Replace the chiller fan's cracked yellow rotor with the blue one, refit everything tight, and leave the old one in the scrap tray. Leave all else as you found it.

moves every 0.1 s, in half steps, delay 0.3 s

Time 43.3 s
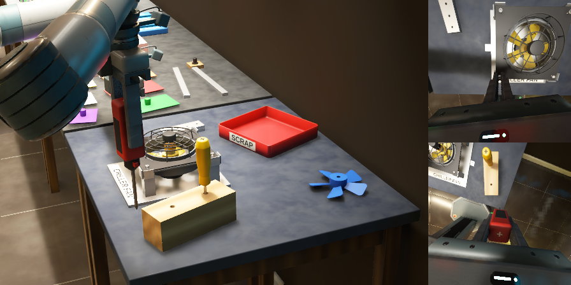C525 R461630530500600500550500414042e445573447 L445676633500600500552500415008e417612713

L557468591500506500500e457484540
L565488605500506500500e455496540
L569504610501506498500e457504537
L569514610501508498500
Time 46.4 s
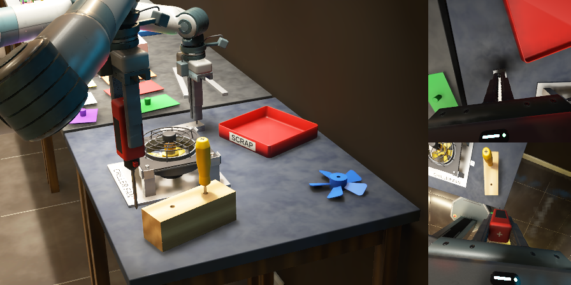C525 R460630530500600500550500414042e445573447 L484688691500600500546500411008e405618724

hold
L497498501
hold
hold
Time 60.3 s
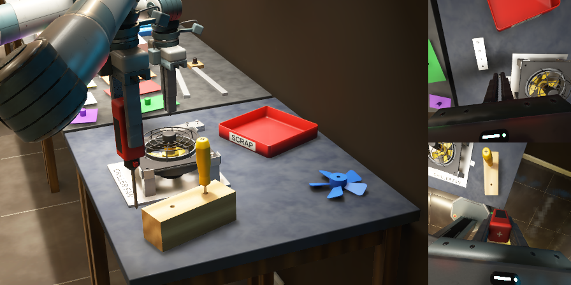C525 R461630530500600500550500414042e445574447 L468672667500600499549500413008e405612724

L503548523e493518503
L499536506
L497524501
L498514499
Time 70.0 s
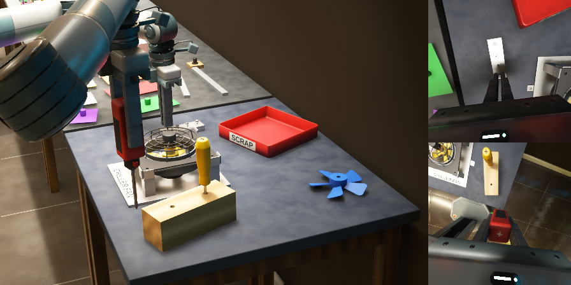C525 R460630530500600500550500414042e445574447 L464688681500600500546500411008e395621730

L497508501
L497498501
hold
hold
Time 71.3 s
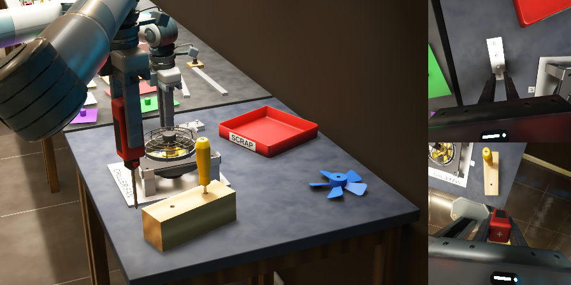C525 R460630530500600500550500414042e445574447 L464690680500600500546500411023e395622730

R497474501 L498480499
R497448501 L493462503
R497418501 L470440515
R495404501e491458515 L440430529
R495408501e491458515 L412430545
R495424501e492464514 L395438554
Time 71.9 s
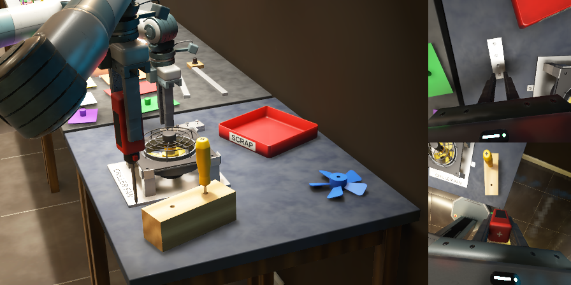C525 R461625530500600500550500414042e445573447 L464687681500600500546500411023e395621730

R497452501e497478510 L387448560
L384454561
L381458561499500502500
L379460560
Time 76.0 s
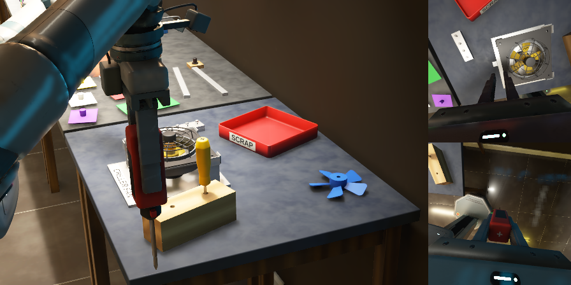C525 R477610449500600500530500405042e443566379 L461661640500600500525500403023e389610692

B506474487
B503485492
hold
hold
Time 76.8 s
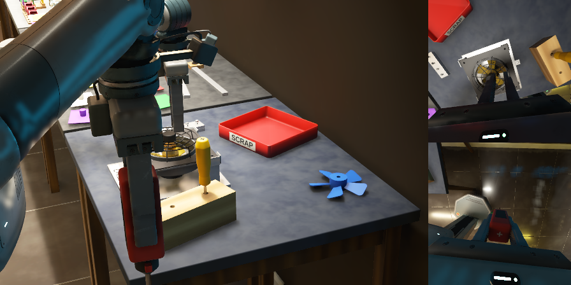C525 R478610423501600500523500403042e439565351 L476662615500600500518500402023e411610667

hold
hold
L485500517500510500528
L474504531500522500500
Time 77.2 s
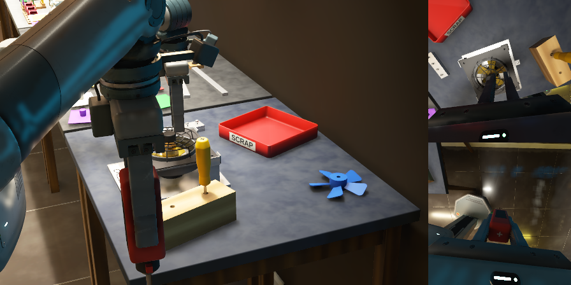C525 R479610422500600500523500403042e439566351 L476662614500600500518500402023e411610667

L464510541500530500500
L464518541500532500500
L472530530500524500500
L485538517
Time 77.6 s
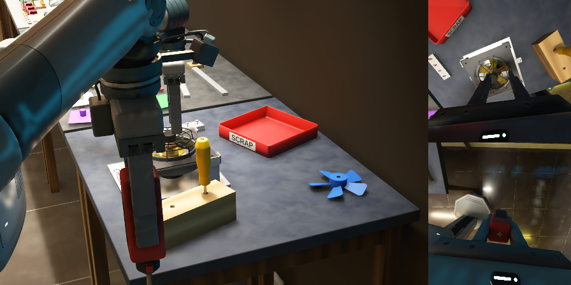C525 R479610422500600500523500403042e439566351 L474662617500600500511500401051e408611667

L495538504
L500530500
L498518499
hold
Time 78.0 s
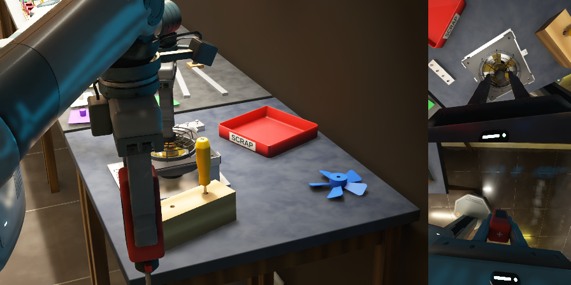C525 R479610423501600500523500403042e439566351 L470667622500600500498500400051e399611668

hold
hold
hold
L500498500500500500460
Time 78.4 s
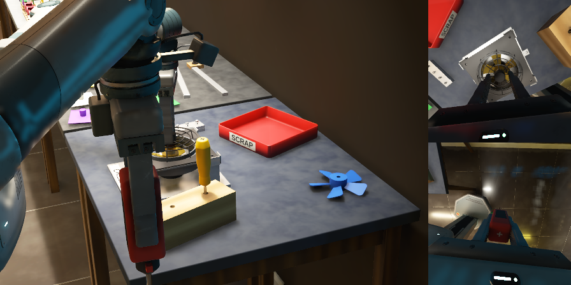C525 R479610423500600500523500403042e439566351 L470671622500600500498500400051e399612668

L500498500500500500460
L498498499500500500460
L497498501500500500490
L497498501500500500490
L498498499500500500490
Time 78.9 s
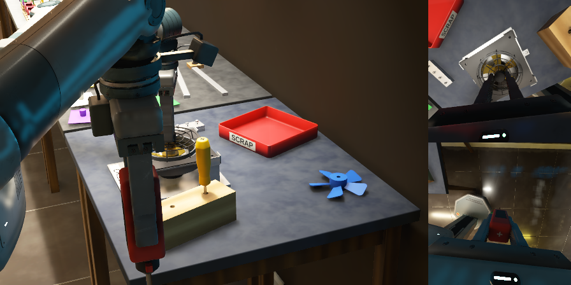C525 R479610423500600500523500403042e439566351 L470671622500600500498500400031e399612668

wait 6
L497470501
L495444504
L476422528501498498500
L454424554500496500500
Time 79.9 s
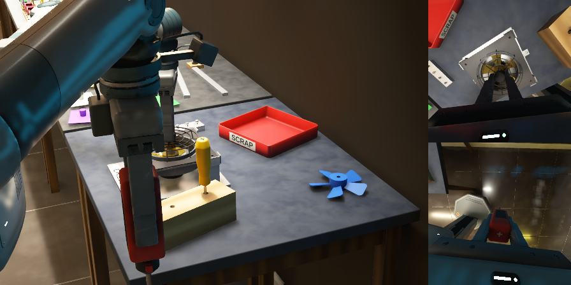C525 R479610423500600500523500403042e439566351 L470671622500600500498500400030e399612668

L430444584500494500500
L418470600500494500500
L413494609502494501500e375506487
L410510609502494501500e377510479
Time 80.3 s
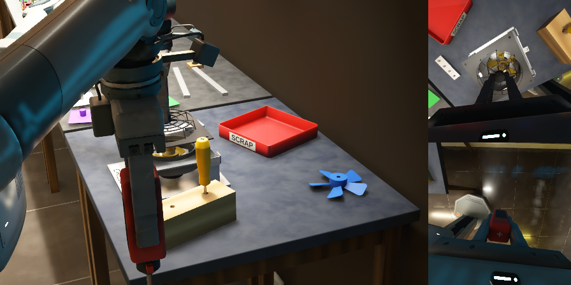C525 R479610422500600500523500403042e439566351 L466659627500600500500500400030e395610668

L413524609502492501500
L414536607
L417548602500494500500
L420560597503494499500e407506467
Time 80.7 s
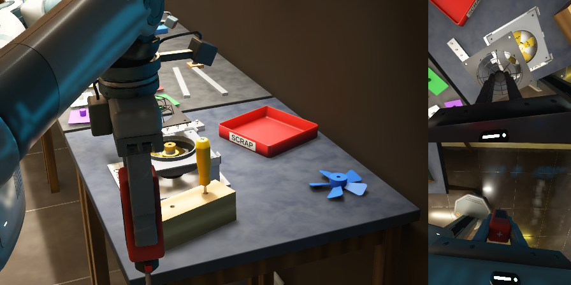C525 R478610423500600500523500403042e439566351 L452658646500600499503499400030e374611666

L428578588503492499500e424508471
L438594575e440508475
L456596553502494501500e463504484
L473588533e479502492
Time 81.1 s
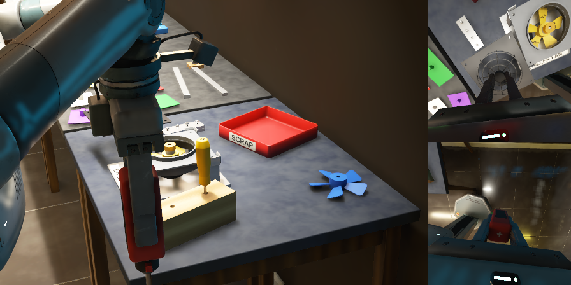C525 R479610423500600500523500403042e439566351 L438667663500600499507499400030e356611660

L487564513e492502498
L495544504501498498500e497502501
L498526499e499502502
L499516497e501506498
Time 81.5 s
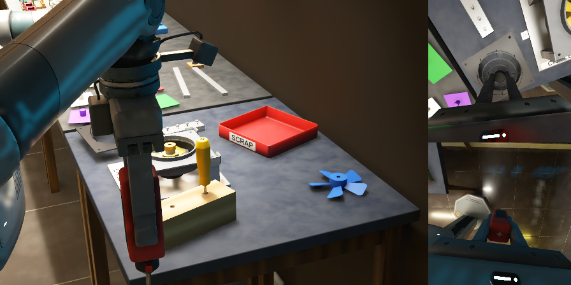C525 R479610423500600500523500403042e439566351 L431683672500600500510500401030e348613657

Le500504500
hold
hold
hold
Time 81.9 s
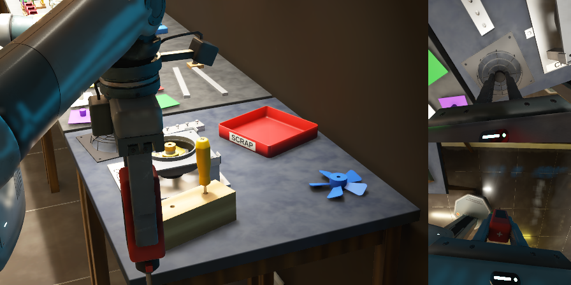C525 R479610423500600500523500403042e439566351 L431688672500600500511500401030e347613657

L498500499500500500520
hold
hold
hold
hold
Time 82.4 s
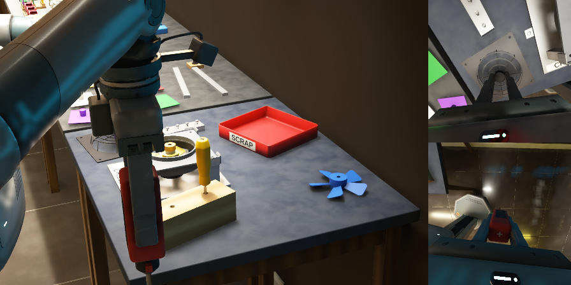C525 R479610423500600500523500403042e439566351 L431688672500600500511500401032e348613657

hold
L498472499
L503446495500502500492
L522424471500516500500
L542420441500532500500e536498517
L563432414500542500500e558502528
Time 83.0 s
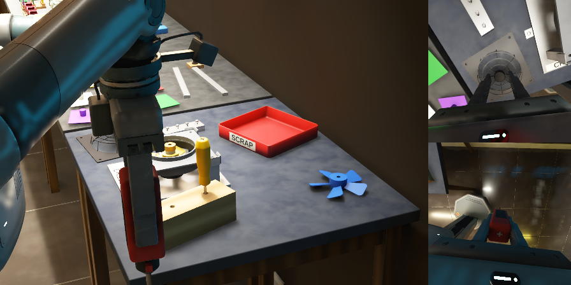C525 R479610423500600500523500403042e439566351 L431687672500600500511500401050e348613657

L574446400500546500500e575504534
L581460393500548500500
L583468389500548500500
L583476389500548500500
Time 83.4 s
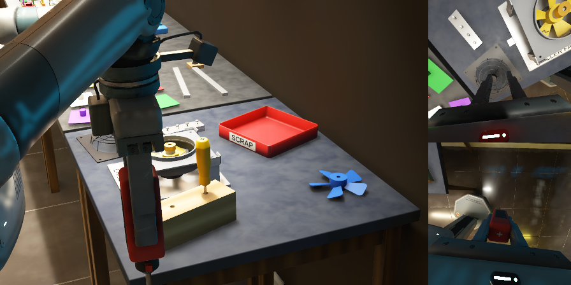C525 R479610423500600500523500403042e439565351 L439674662500600500493500400042e352612659

L584482387500548500500
L584490387500548500500
L583498389498546499500
L573514402498542499500
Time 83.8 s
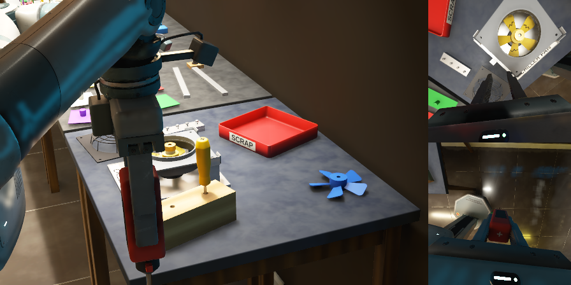C525 R479610423500600500523500403042e439565351 L453669644500600501466501406042e369612664

L558528420498536499500
L534538451498524499500
L514540476
L501534494
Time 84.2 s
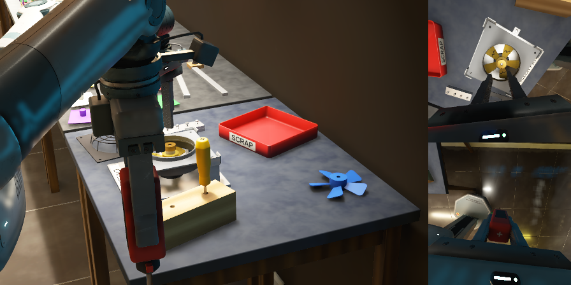C525 R479610423500600500523500403042e439565351 L467670626500600501442501418042e391611668

L498526499
L499514502500500500500
hold
hold
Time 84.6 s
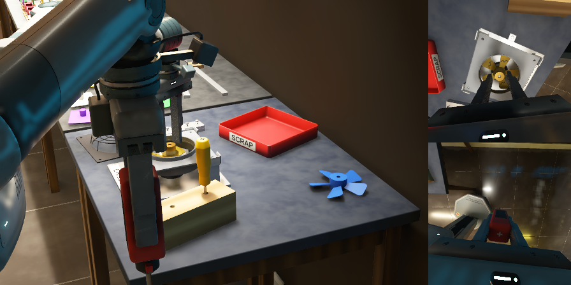C525 R479610423500600500523500403042e439566351 L470676622500600500436500423042e399612668

hold
hold
L498498499500500500460
L498498499500500500460
L498498499500500500470
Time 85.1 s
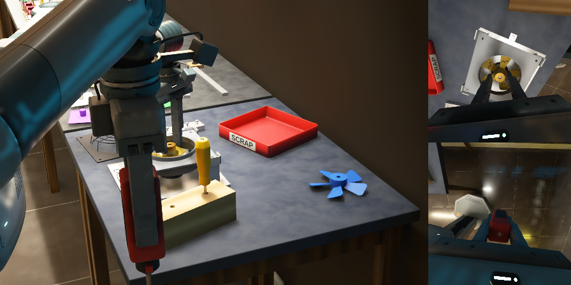C525 R479610422500600500523500403042e439566351 L470678622500600500436500423042e399612668

hold
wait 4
L498498499501454498500
L498498499501408498500
L500498500500372500500
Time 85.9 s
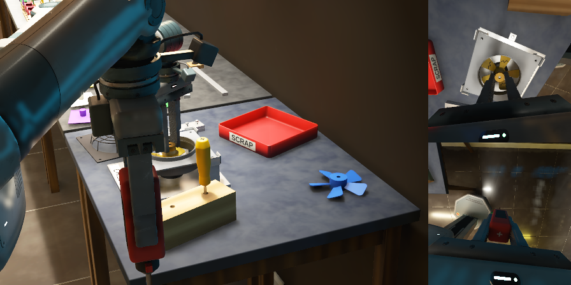C525 R479610422500600500523500403042e439565351 L470678622500600500436500423027e399612668

L500498500500360500500
L499498502501358498500
L499498502501358498500
L499498502501360498500
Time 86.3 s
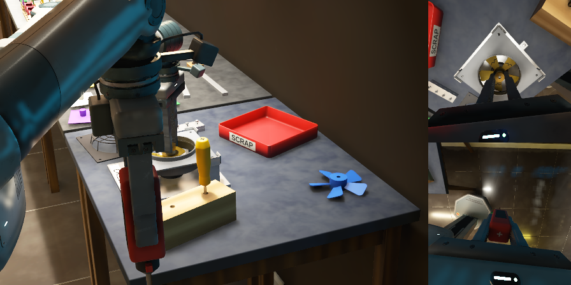C525 R479610423500600500523500403042e439565351 L470678622500600500481500402027e399612668

L499498502500358500500
L499498502500358500500
L499498502500358500500
L499498502500360500500
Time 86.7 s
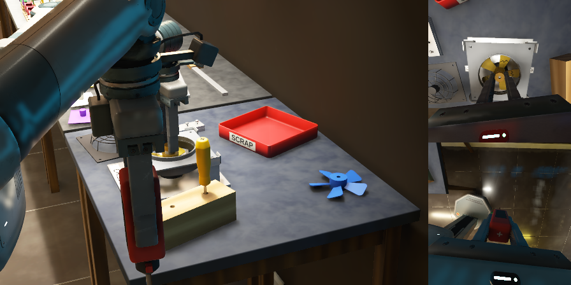C525 R479610422500600500523500403042e439565351 L470678622500600500559500419027e399612668

L499498502500360500500
L499498502500358500500
L499498502500366500500
L499498502500404500500
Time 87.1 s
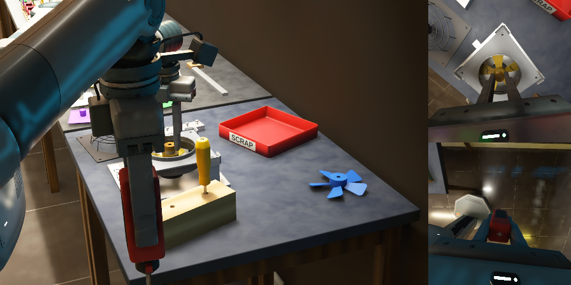C525 R479610422500600500523500403042e439565351 L470678622500600500599500489027e399612668

L497498501500448500500
hold
hold
hold
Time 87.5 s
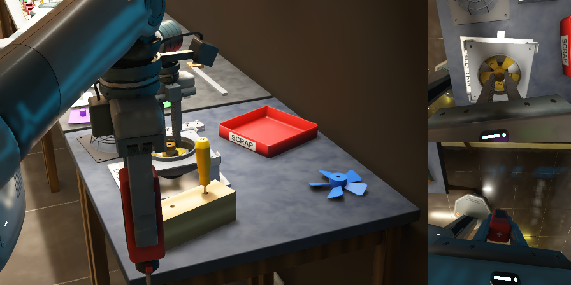C525 R479610422500600500523500403042e439565351 L470678622500600500583500555027e399612668

hold
L497498501500500500510
L497498501500500500509
hold
hold
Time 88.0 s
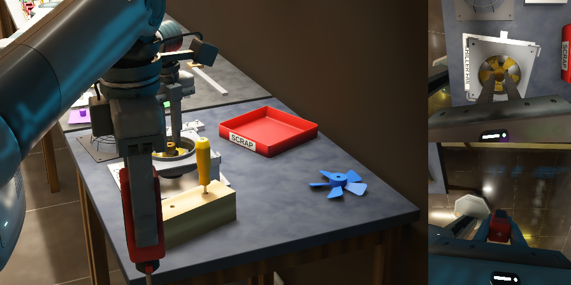C525 R479610422500600500523500403042e439565351 L470678622500600500581500559027e398612668

L500498500500524500500
L498498499500568500500
L498498499500608500500
L498498499500628500500
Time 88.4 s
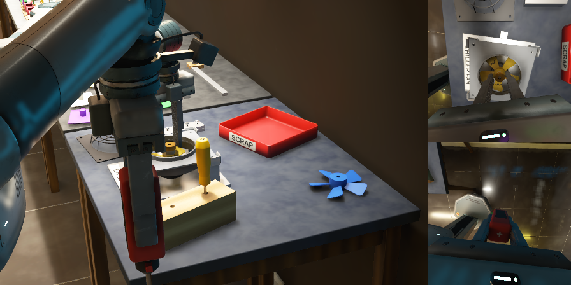C525 R479610423500600500523500403042e439565351 L470678622500600500581500558036e398612668

L498498499501636498500
L498500499500636500500
L498500499500638500500
L498498499500638500500
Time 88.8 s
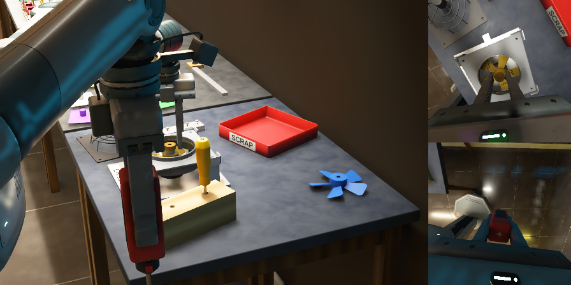C525 R479610423500600500523500403042e439566351 L470678622500600500600500503036e399612668

L498498499500638500500
L497498501501638498500
L497498501501638498500
L497498501501638498500
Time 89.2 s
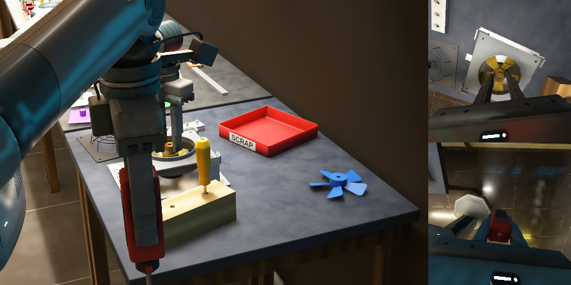C525 R479610423500600500523500403042e439566351 L470678622500600500571500430036e399613668

L498498499502638501500
L498498499502638501500
L500498500502638501500
L500498500500638500500
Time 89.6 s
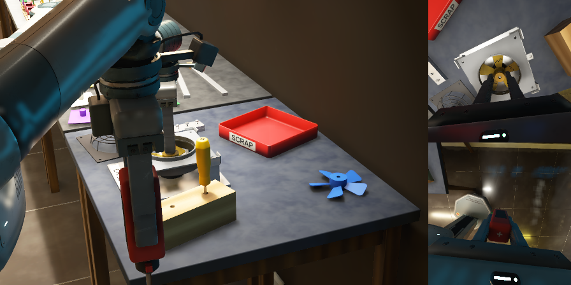C525 R479610423500600500523500403042e439565351 L470678622501600500499500400036e398612668

L498498499500638500500
L498498499500638500500
L498498499500636500500
L498498499500636500500
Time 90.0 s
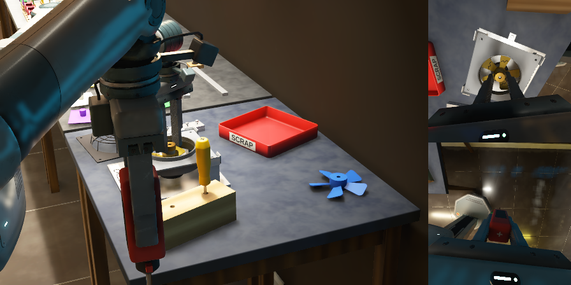C525 R479610423500600500523500403042e439565351 L470678622500600500427500432036e399613668

L497500501500638500500
L497500501500638500500
L497498501500638500500
L498498499500638500500
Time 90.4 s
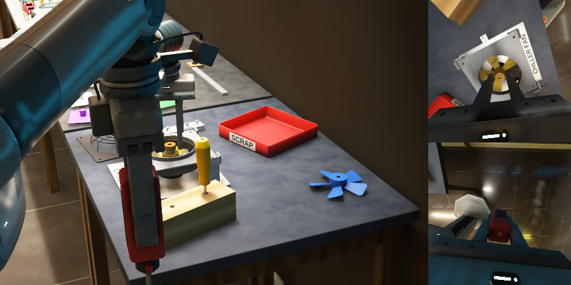C525 R479610423500600500523500403042e439565351 L470678622500600500400500505036e399613668

L498498499500638500500
L498498499500638500500
L498498499500638500500
L498498499498638499500
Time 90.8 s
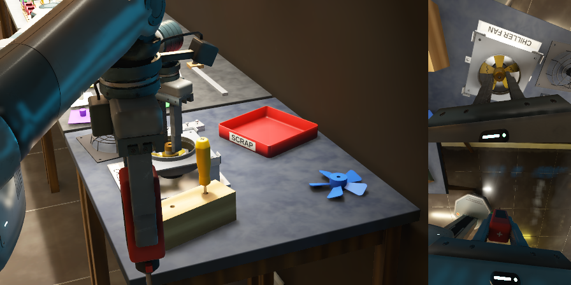C525 R479610423500600500523500403042e439565351 L470678622500600500434500575036e399613668

L498498499498614499500
L497498501500570500500
hold
hold
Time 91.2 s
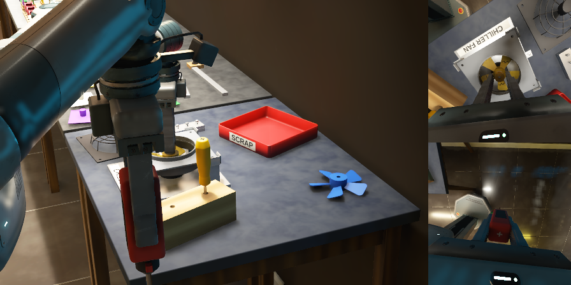C525 R479610423500600500523500403042e439565351 L470678622500600500509500600036e399613668

L498498499500502500464
hold
hold
hold
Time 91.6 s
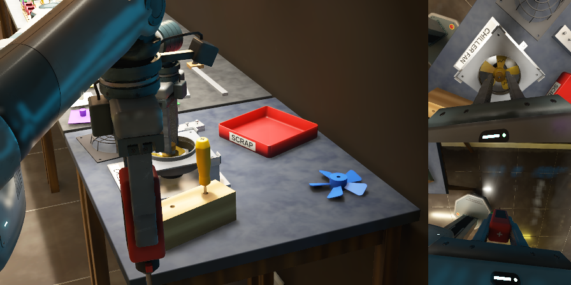C525 R479610423500600500523500403042e439565351 L470678622500600500529500596033e399613668

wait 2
L500498500500454500500
L500498500500410500500
L500498500501374498500
L500498500501366498500
L499498502501362498500
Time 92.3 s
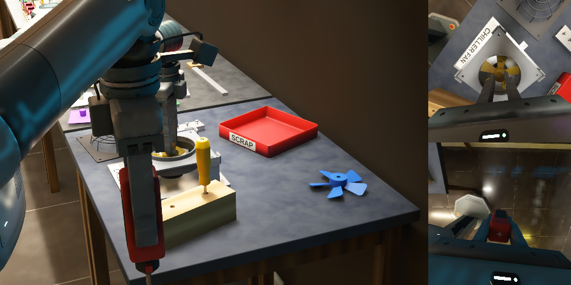C525 R479610422500600500523500403042e439565351 L470678622500600500525500597027e399613668

L499498502501362498500
L499498502501362498500
L499498502501362498500
L499498502501362498500
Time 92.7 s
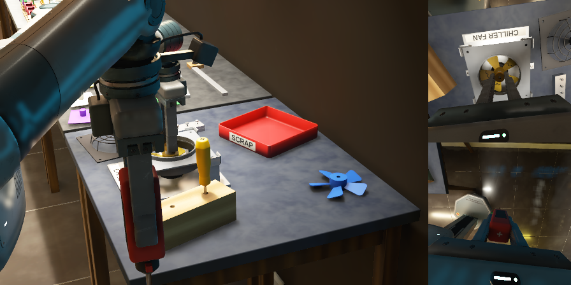C525 R479610422500600500523500403042e439565351 L470678622500600500453500588027e399613668

L499498502501362498500
L499498502501362498500
L499498502501362498500
L499498502500362500500
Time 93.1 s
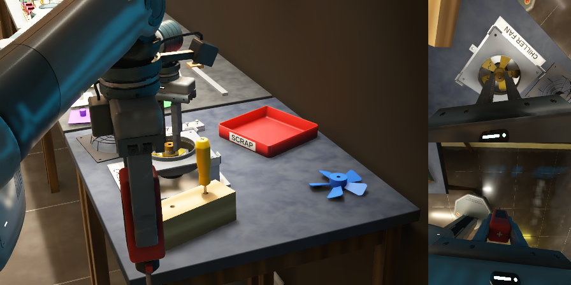C525 R479610422500600500523500403042e439565351 L470678622500600500404500527027e399613668

L499498502500362500500
L497498501500362500500
L497498501501362498500
L497498501500362500500
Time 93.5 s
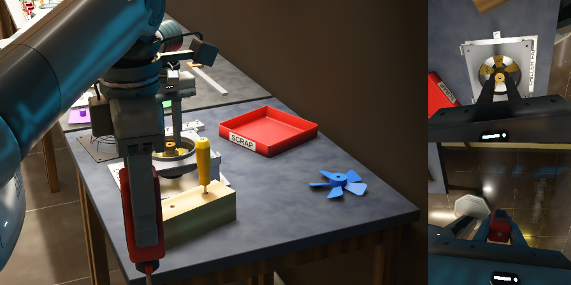C525 R479610422500600500523500403042e439565351 L470677622500600500414500449027e399613668

L497498501500362500500
L497498501500362500500
L497498501500362500500
L497498501500362500500
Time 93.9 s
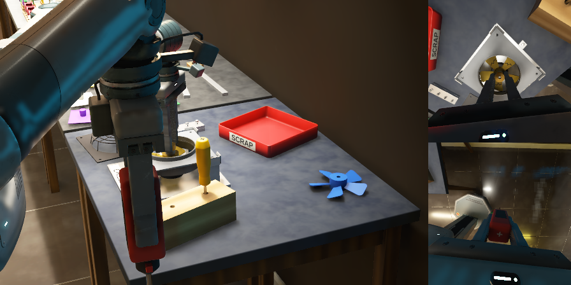C525 R479610422500600500523500403042e439565351 L470677622500600500477500403027e399613668

L497498501500362500500
L497498501500362500500
L497498501500362500500
L497498501500362500500
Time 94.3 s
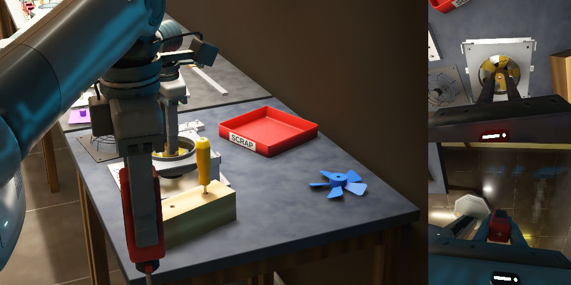C525 R479610422500600500523500403042e439565351 L470677622500600500554500416027e398613668

L498498499500362500500
L498498499500362500500
L498498499500368500500
L498498499500406500500
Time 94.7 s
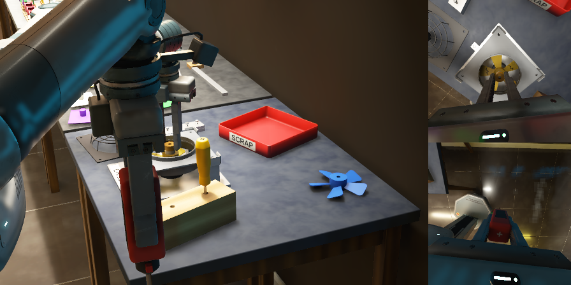C525 R479610422500600500523500403042e439566351 L470677622500600500598500481027e398613668

L498498499500450500500
hold
hold
hold
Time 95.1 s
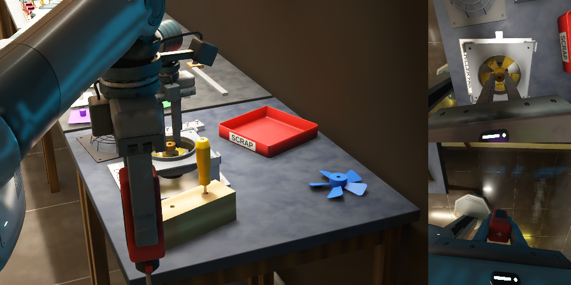C525 R479610423500600500523500403042e439565351 L470677622500600500585500553027e399613668

L498498499500500500510
hold
L497498501500506500500
L497498501500544500500
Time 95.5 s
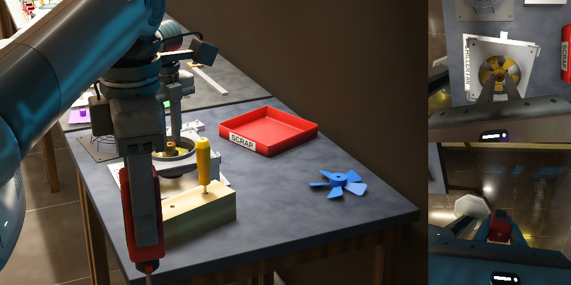C525 R479610423500600500523500403042e439565351 L470677622500600500581500559027e399613668

L497498501500588500500
L498498499500620500500
L498498499500634500500
L498500499500636500500
